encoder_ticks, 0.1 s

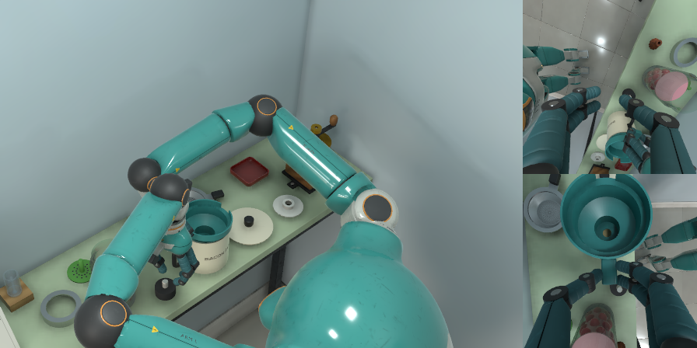R joints 125 44 -93 88 -66 99 86, 465 -104 148, -16 -28 -95, -94 34 6, 16, tips 0 -17 145, 12 16 146, -12 15 146. L joints 130 56 -78 111 -61 90 82, 382 57 229, 0 0 -100, 100 -3 0, 25, tips 0 22 145, 12 -21 146, -12 -21 146. Torso joints 441. Base. Camera -164 911 1477, 28 -67 -69, -89 -45 7
3466,2553,993,3053,1293,3175,3023,16,0,-17,145,12,16,146,-12,15,146,3527,2682,1156,3312,1349,3074,2985,25,0,22,145,12,-21,146,-12,-21,146,441,0,0,2048

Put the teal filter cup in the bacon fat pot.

3459,2524,979,3034,1286,3186,3027,1,0,10,130,12,-6,136,-12,-6,136,3527,2682,1156,3312,1349,3074,2985,26,0,22,145,12,-21,146,-12,-21,146,441,0,0,2048
